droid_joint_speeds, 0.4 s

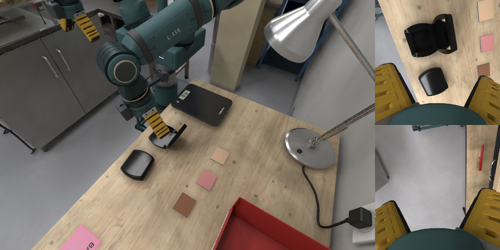R joints -35 28 -7 107 -17 56 40, 465 6 254, 0 0 -100, 0 100 0, 87. L joints 44 48 51 84 -66 84 0, 573 372 154, -16 18 -97, 38 92 10, 87. Torso joints 184. Camera 810 615 560, -54 -30 -79, -52 85 3

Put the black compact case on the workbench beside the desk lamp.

[0.00, 0.00, 0.00, -0.01, 0.00, 0.01, 0.00, 0.00, 0.10, 0.58, 0.67, -0.23, -0.61, 0.25, 0.41, 0.00, -0.005]
